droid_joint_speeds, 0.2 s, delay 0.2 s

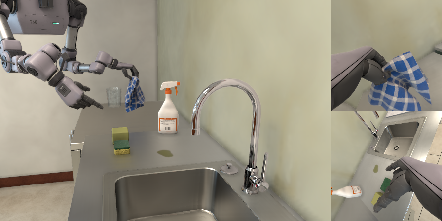R joints 32 4 71 41 -75 48, 648 -153 246, -5 88 -46, 82 -23 -53, 71, tips 15 -12 123, 26 103 125, 5 43 74, -11 40 66, -27 38 60. L joints -26 -1 119 -57 -59 68, 341 388 237, 26 35 -90, -54 -72 -44, 0, tips 17 -44 121, 22 -59 126, 5 -58 126, -11 -52 122, -29 -52 109. Torso joints 737. Base. Camera 1480 -772 458, -59 77 -25, 79 61 0

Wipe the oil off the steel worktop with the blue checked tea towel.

[0.01, 0.00, -0.01, 0.00, 0.00, 0.00, 0.27, 0.000, 0.000, 0.000, 0.000, 0.000, 0.000, 0.000, 0.000, 0.000, 0.000, 0.000, 0.000, 0.000, 0.000, 0.000, 0.01, -0.01, -0.01, 0.00, 0.00, -0.01, 1.00, 0.000, 0.000, 0.000, 0.000, 0.000, 0.000, 0.000, 0.000, 0.000, 0.000, 0.000, 0.000, 0.000, 0.000, 0.000, 0.000, 0.012, -0.010, -0.01]
